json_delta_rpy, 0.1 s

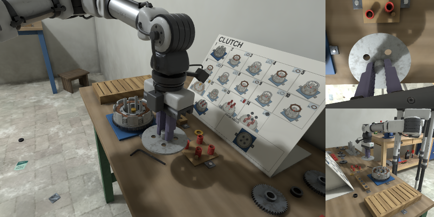R 435 -360 104, 0 0 -100, -51 -86 0, 18. Base. Camera 71 -459 392, 83 25 -51, 31 -95 5

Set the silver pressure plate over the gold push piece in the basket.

{"arm": {"position": {"x": 16.1, "y": 17.8, "z": 4.8}, "rotation": {"roll": 0.2, "pitch": -0.5, "yaw": -1.3}, "grip": 0.00}}
